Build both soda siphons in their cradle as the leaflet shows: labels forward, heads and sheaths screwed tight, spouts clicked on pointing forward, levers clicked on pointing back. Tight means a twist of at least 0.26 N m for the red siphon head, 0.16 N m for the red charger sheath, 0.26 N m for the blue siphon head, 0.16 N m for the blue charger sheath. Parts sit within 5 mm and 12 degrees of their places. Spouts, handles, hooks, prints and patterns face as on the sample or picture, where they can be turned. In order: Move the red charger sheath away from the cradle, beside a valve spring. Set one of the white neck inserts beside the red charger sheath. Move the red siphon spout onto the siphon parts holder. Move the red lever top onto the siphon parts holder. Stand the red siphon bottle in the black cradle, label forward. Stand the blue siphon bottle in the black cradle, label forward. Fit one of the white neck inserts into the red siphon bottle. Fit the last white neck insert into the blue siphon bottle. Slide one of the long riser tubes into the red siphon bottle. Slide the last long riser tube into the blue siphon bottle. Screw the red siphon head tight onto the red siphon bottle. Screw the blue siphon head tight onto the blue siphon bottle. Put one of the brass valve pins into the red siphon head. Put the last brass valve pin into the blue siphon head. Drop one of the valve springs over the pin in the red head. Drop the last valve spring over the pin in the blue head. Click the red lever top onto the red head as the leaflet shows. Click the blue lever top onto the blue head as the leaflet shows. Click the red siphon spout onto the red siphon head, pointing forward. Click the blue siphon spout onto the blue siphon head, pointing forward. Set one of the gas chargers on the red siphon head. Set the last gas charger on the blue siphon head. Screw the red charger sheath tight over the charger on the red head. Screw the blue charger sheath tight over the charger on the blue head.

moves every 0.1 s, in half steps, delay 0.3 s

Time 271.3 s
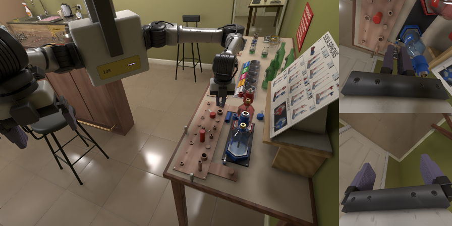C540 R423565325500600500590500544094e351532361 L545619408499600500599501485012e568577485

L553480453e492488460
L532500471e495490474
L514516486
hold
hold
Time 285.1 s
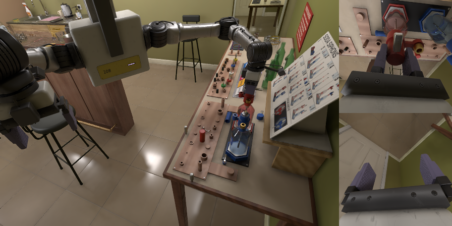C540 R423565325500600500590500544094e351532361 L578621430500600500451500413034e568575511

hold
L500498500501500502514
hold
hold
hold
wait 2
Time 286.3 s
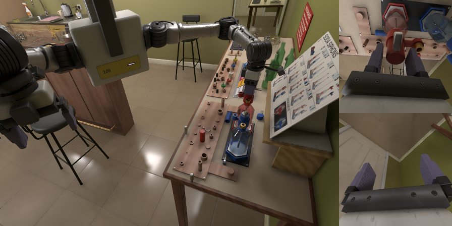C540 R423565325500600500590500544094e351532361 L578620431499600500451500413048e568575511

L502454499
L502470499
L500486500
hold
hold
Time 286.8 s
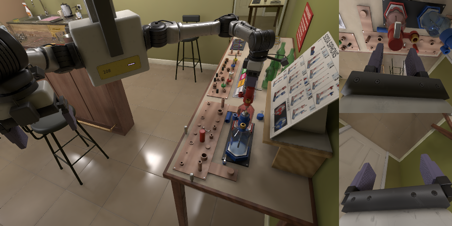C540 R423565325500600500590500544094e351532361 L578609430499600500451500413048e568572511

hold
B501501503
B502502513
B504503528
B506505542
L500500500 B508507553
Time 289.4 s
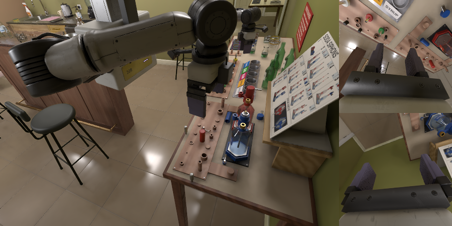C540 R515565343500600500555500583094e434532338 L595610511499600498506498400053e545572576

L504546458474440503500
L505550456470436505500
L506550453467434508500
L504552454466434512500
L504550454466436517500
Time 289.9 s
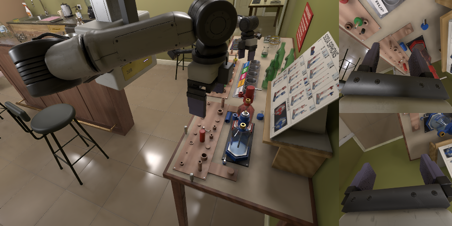C540 R515565343500600500555500583094e434532338 L596620502504597478551479417062e545575577

L504550454464436519500
L505550456464438524500
L505550456463442526500e505520490
L508552450463444528500e509522484
L512562440464448530500
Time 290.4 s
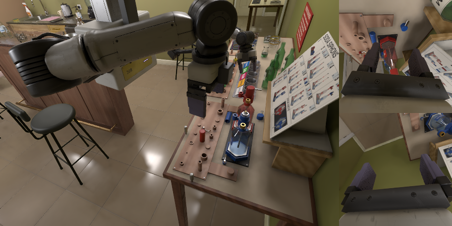C540 R515565343500600500555500583094e434532338 L597633490510588454589471465062e545580577

L518572432468456529500
L523576428476470522500
L528576424486482514500
L532574425494492506500
L533572426
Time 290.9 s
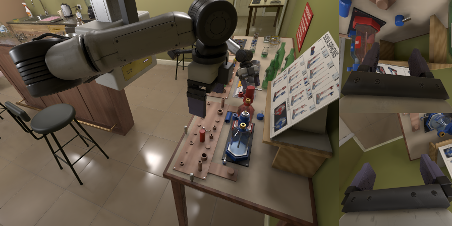C540 R515565343500600500555500583094e434532338 L601650474515573433599495516062e548589570

L527566435
L519554446
L512538464e507522449
L507524478
L505510490
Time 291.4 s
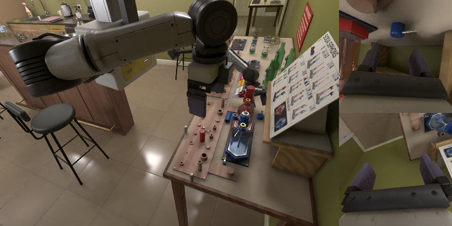C540 R515565343500600500555500583094e434532338 L609671454515571431598501522062e554607545

hold
hold
hold
L501504497
L503510490
L503516484
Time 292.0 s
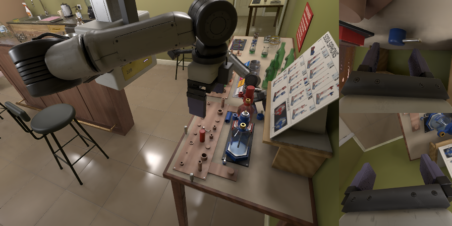C540 R515565343500600500555500583094e434532338 L610674451515571431598500522062e554609540

L504520482
L503518484
L502512489
L502506495
hold
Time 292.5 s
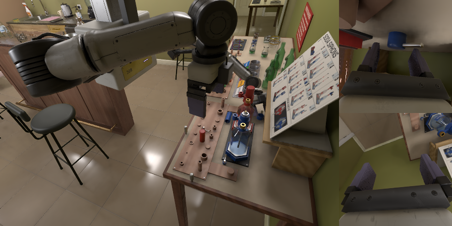C540 R515565343500600500555500583094e434532338 L611677448515571431598500522062e554611536

hold
L499500498500502500466
hold
L500500500
hold
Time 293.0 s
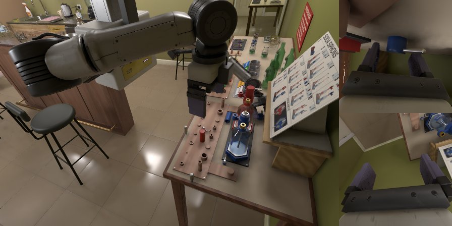C540 R515565343500600500555500583094e434532338 L611679447515571431598500522062e554613534

hold
hold
hold
hold
L500500500500500500494
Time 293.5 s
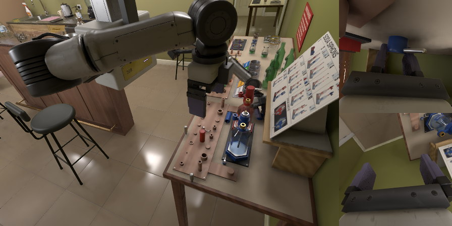C540 R515565343500600500555500583094e434532338 L611679446515571431598500521034e554613534

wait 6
L498492507
L495482517
L491468529
L486454539
L473436544500500500500
L461424544e497438580
L452416545
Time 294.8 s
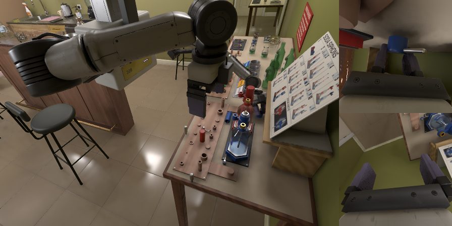C540 R515565343500600500555500583094e434532338 L610675450515571431598500521034e554610539

L452416543
L449416542
L449414542
L452412543
L452414543
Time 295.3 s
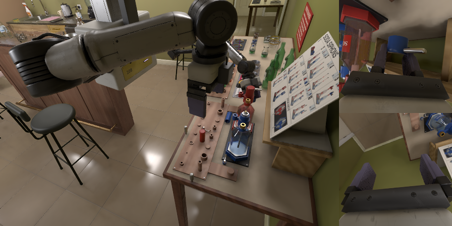C540 R515565343500600500555500583094e434532338 L600654462516571431598500522034e552595560

L452414543
L451414541
L451414541
L450412539500502500500
L448412532502506499500
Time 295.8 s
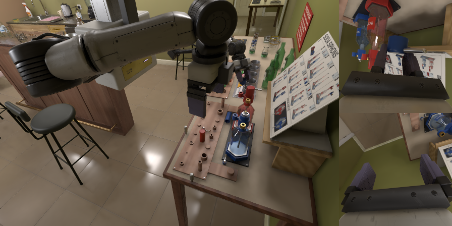C540 R515565343500600500555500583094e434532338 L586631474516571431598500522034e544581577

L448414515506512500500
L453432477510524498500
L463452439515534499500
L474476410516540498500e582518415
L484496397515542499500e586520397
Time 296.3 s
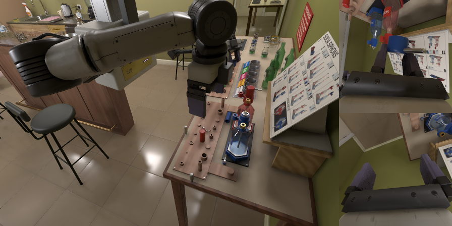C540 R515565343500600500555500583094e434532338 L571606482512573433599498515034e535571587

L489504393513544500500
L489508393509544501500
L489508393506544500500
L490506397505544502500
L490504397503544503500
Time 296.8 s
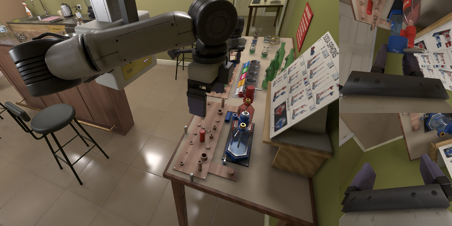C540 R515565343500600500555500583094e434532338 L565602460490581442598498480034e553576566

L490506395499544504500e526510373
L487506394498544507500e517508370
L488504396496542508500e507506372
L490504395493542509500
L490504397491542510500
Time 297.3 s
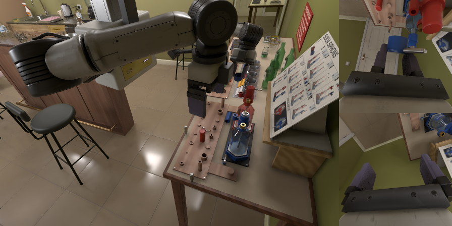C540 R515565343500600500555500583094e434532338 L562604428463582456578502438034e565581524

L491506403491538510500
L491506412491534510500
L495512427490528508500
L497520446491520505500
L498524471495510504500
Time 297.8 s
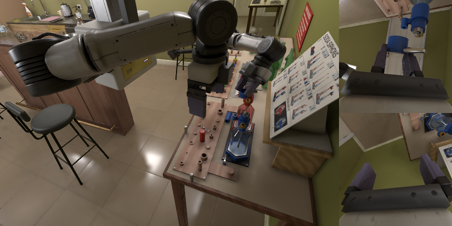C540 R515565343500600500555500583094e434532338 L559605401441575470548503413034e560583488

L500522489
L501514497
hold
hold
hold
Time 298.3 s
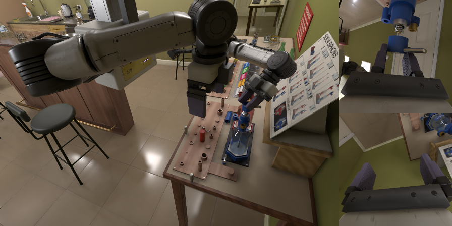C540 R515565343500600500555500583094e434532338 L558610391434571475536500407034e555585477

L501500504502502499490
L499502504502504499500
L499508503
L500514500
L500516500
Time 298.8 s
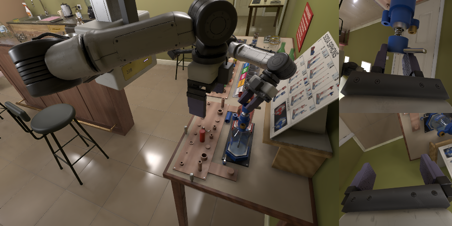C540 R515565343500600500555500583094e434532338 L558611391434571476536501407034e555585477

L500514500
L500514500
L500514500e501500502
L500516500
L500514500
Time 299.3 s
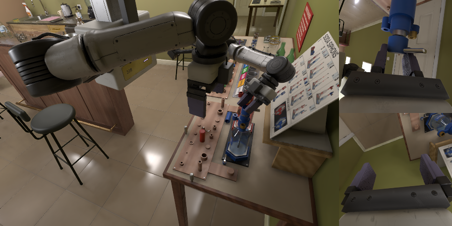C540 R515565343500600500555500583094e434532338 L558614391434571476535501406033e555587476

L496516499
L493522498
L493524498
L493526498
hold
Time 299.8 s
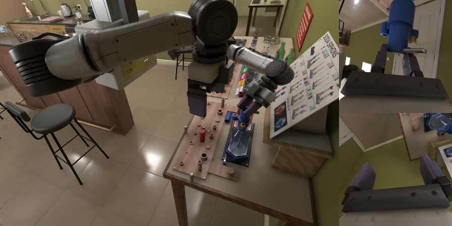C540 R515565343500600500555500583094e434531338 L558616391434571476535500406033e555587477

hold
L494520500
L496512501
L499504503
L501498502
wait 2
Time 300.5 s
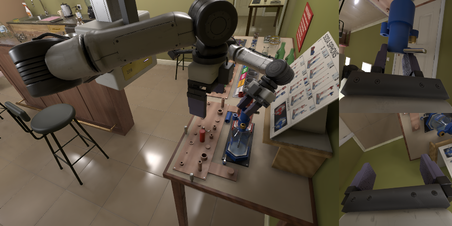C540 R515565343500600500555500583094e434532338 L558616391434571476535501406033e555587477

L500496500502500499514
hold
hold
L503496501
hold
hold
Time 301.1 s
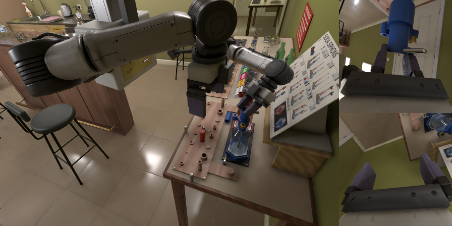C540 R515565343500600500555500583094e434532338 L558616391435572476535500406033e555587477

hold
hold
L503498501
L505488502
L510474503
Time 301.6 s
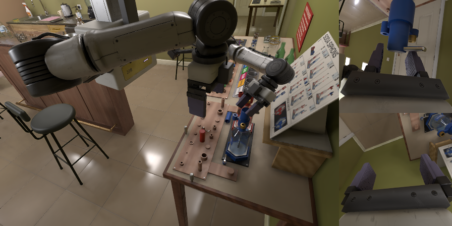C540 R515565343500600500555500583094e434532338 L558616391434572476535501406047e555587476

L515462505
L510460511503500497480
L502468518510498492500
L492482526518496485500e515474524
L481492530523494481500e517472530
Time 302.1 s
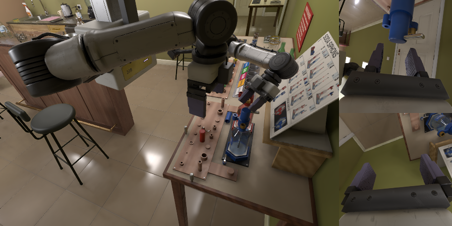C540 R515565343500600500555500583094e434532338 L560610392435572476535501406047e555584476

L474500535524492478500
L472504536525492476500
L473506537525492476500
L473504537525492476500
L470512541525492474500
